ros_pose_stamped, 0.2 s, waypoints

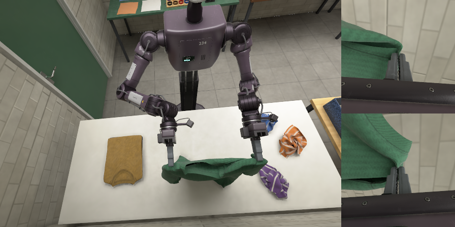R 681 -158 1389, 98 -1 -22, 22 -1 98, 2. L 684 165 1389, 97 -1 -23, 23 -1 97, 2. Base. Camera 790 -112 2014, -45 -5 -89, 6 99 -9
right_pose: {position: {x: 0.6812, y: -0.1577, z: 1.3888}, orientation: {x: 0.556, y: 0.549, z: 0.440, w: 0.442}}
right_gripper: {position: 0.0022}
left_pose: {position: {x: 0.6843, y: 0.1654, z: 1.3890}, orientation: {x: 0.557, y: 0.550, z: 0.439, w: 0.441}}
left_gripper: {position: 0.0021}
base: {forward: 0.0000, left: 0.0000, turn_left: 0.000}

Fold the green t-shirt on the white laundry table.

right_pose: {position: {x: 0.7144, y: -0.1550, z: 1.4111}, orientation: {x: 0.548, y: 0.541, z: 0.450, w: 0.452}}
right_gripper: {position: 0.0001}
left_pose: {position: {x: 0.7175, y: 0.1681, z: 1.4115}, orientation: {x: 0.549, y: 0.542, z: 0.448, w: 0.451}}
left_gripper: {position: 0.0010}
base: {forward: 0.0000, left: -0.0002, turn_left: 0.000}
